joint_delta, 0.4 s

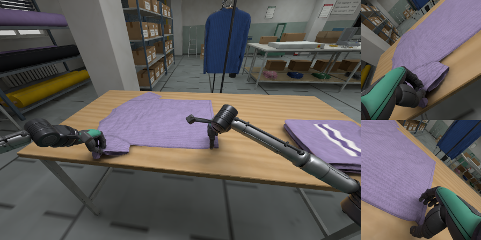R joints 74 26 -67 91 33 -79 58, 622 -53 40, 3 0 -100, 100 -1 3, 63, tips 14 8 125, 22 86 125, 4 86 125, -13 86 121, -28 88 110. L joints 78 92 -79 114 66 -45 32, 501 402 43, 2 0 -100, -100 1 -2, 0, tips 16 -47 121, 18 -59 125, 5 -56 125, -12 -52 122, -28 -54 109. Torso joints 190. Base. Head 8 24. Camera 178 13 453, 81 13 -57, 14 -99 -3

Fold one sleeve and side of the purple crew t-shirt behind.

R495496498486495513497496t501502500i499496500m500498500r500498500l500498500 Lt504474485i501522491m500509496r500500500l500500500 B500500500 E500500
